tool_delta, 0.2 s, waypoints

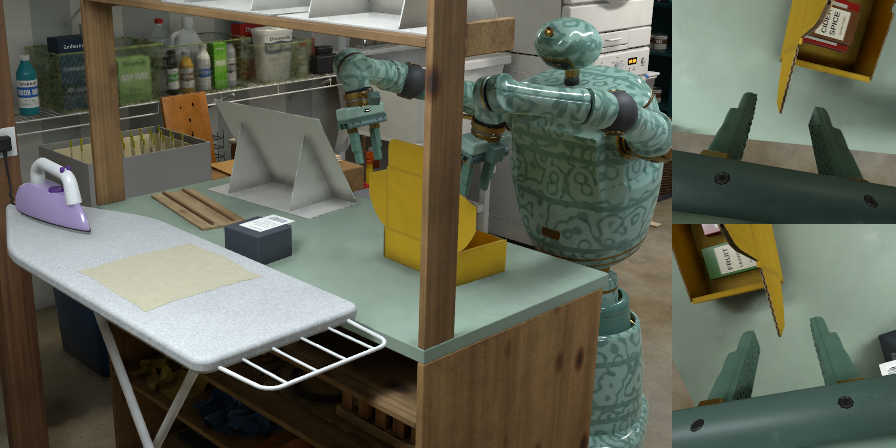R 75 555 2207, 18 97 -17, -79 3 -61, 45. L 286 554 1945, -13 96 23, 79 -4 61, 47. Base. Camera 1614, 0 31 95, 100 0 0

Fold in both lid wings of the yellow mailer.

R502498515500501501493 L501500514500500500492 B500500499
